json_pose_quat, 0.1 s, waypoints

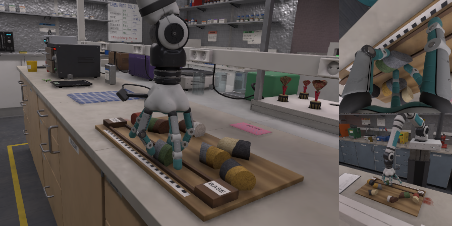R 535 -216 44, 1 1 -100, 99 -14 1, 47, tips 0 -35 147, 99 -32 140, 17 26 146, -16 25 147, -89 -29 145. Camera 138 -648 275, 66 70 -25, 73 -68 4
{"arm": {"position": [0.535, -0.216, 0.044], "rotation": [0.002, 0.754, 0.657, 0.008], "gripper": 0.047, "thumb": [0.000, -0.035, 0.147], "index": [0.099, -0.032, 0.140], "middle": [0.017, 0.026, 0.146], "ring": [-0.016, 0.025, 0.147], "little": [-0.089, -0.029, 0.145]}}

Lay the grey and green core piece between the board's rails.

{"arm": {"position": [0.548, -0.198, 0.075], "rotation": [0.001, 0.753, 0.658, 0.000], "gripper": 0.067, "thumb": [0.000, -0.045, 0.147], "index": [0.106, -0.034, 0.135], "middle": [0.024, 0.035, 0.147], "ring": [-0.025, 0.035, 0.147], "little": [-0.103, -0.034, 0.137]}}
